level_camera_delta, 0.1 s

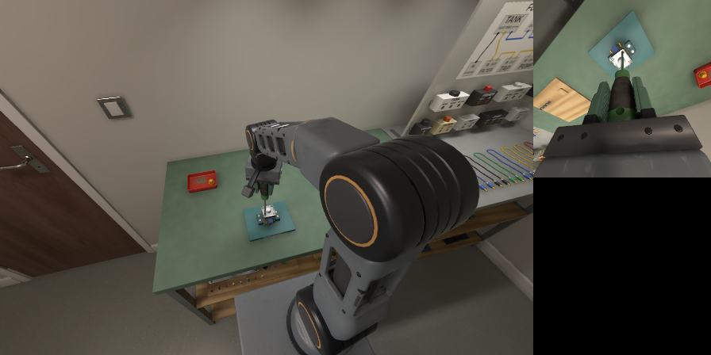R -7 477 403, 1 100 0, -98 1 20, 31. Base. Head -15 47. Camera 714, 0 73 68, 100 0 0

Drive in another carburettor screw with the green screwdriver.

R501502500500465500492
